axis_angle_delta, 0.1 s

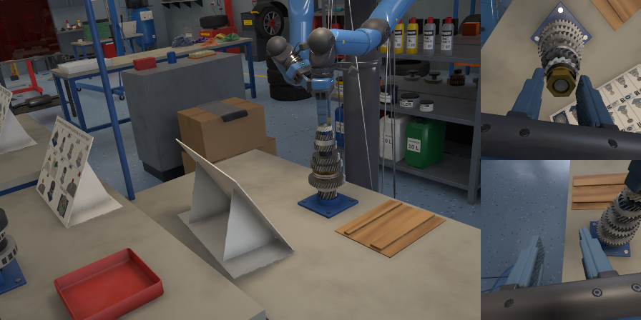R 488 -76 335, 29 71 -64, 92 -38 0, 45. L 669 -32 299, 0 0 -100, 100 -1 0, 42. Base. Camera 1940 200 695, -86 -35 -37, -34 94 -11

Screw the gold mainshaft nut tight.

right position: 0.0 0.0 0.0; rotation: 0.03 -0.81 -0.59 0.1
left position: 0.0 0.0 0.1; rotation: 0.00 0.00 1.00 26.0
base: 0.0 0.0 0.0
